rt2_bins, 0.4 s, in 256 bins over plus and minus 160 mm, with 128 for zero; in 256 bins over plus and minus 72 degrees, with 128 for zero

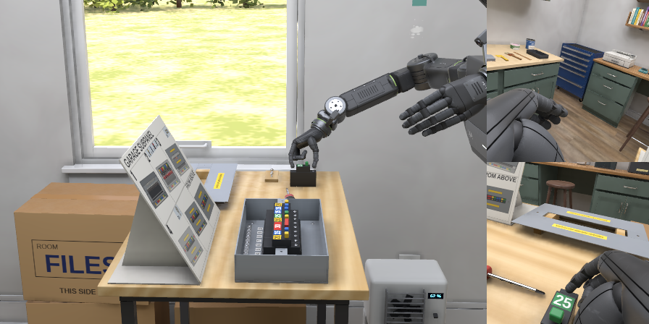R 510 -371 64, 1 55 -83, 100 -2 0, 33, tips 13 8 104, 13 70 105, 5 36 62, -8 34 56, -18 33 50. L 350 416 379, 69 -42 -59, -55 -83 -6, 81, tips 13 10 103, 18 -89 104, 3 -89 105, -11 -90 102, -24 -88 86. Base. Camera 585 1540 619, 5 -96 -27, -100 -5 -1

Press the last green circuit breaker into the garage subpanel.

0 128 128 127 128 128 128 154 128 130 128 127 127 128 128 128 128 128 128 128 128 128 128 128 128 128 128 128 128 0 128 128 128 128 128 128 128 128 128 128 128 128 128 128 128 128 128 128
